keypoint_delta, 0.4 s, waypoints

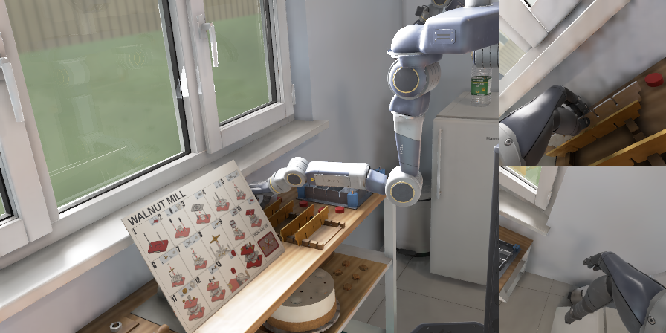R 580 284 1880, 0 100 0, -65 0 76, 96, tips 15 -12 123, 21 106 124, 4 106 125, -13 107 122, -28 104 102. L -49 658 1463, -27 94 20, 77 34 -54, 0, tips 15 -39 125, 24 -54 125, 6 -55 125, -10 -40 64, -21 -39 58. Base. Camera 706, -3 33 94, 99 10 0

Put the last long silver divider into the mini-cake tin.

R500500500500500500500500500 L500499500496498502503501497t501489497i499505498m499504498r500500495l501499496 B500500500
